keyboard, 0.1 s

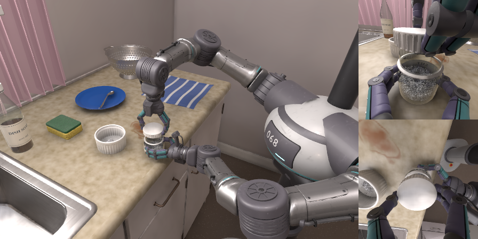R -57 403 544, 0 100 0, 97 0 -23, 50, tips 0 -33 96, 8 28 97, -8 29 97. L -57 460 542, -86 15 48, 49 0 87, 51, tips 0 33 95, 8 -30 96, -8 -30 96. Camera 485, 2 56 83, 100 -4 0

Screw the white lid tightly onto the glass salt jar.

R> f3 w1 x14 L> x15
